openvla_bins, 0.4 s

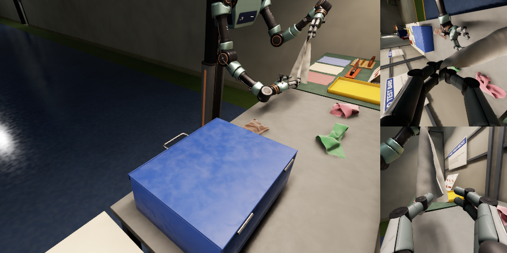R 619 -287 1330, 84 -45 30, 51 46 -73, 40, tips 0 -29 145, 12 28 146, -12 28 147. L 705 -529 1292, -44 86 -27, 44 46 77, 0, tips 0 -1 143, 12 -5 148, -12 1 145. Base. Camera 1458, 0 -84 -54

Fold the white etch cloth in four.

140 120 132 128 128 128 64 128 132 128 128 125 128 128 125 128 128 128 128 128 128 128 0 128 128 128 128 128 128 128 128 128 128 128 128
